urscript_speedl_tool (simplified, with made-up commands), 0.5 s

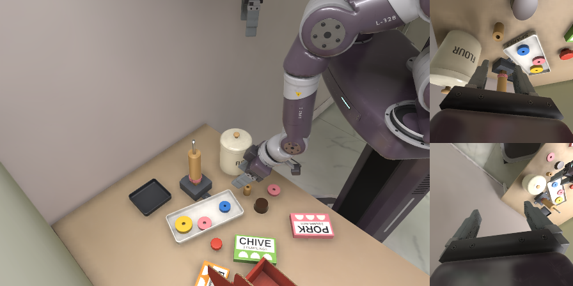R 100 377 842, 0 100 0, 7 0 -100, 94. L 84 683 533, -49 86 17, -35 -2 -94, 54. Base. Camera 783, 1 72 70, 100 -1 0

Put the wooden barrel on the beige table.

right: speedl(in_tool([-0.001, 0.000, 0.000, 0.00, 0.00, 0.00]), a=5)
right: rq_move(0)
left: speedl(in_tool([-0.136, 0.035, 0.064, -0.05, -0.42, -0.10]), a=5)
left: rq_move(109)
set_base([0.000, 0.000, 0.000])
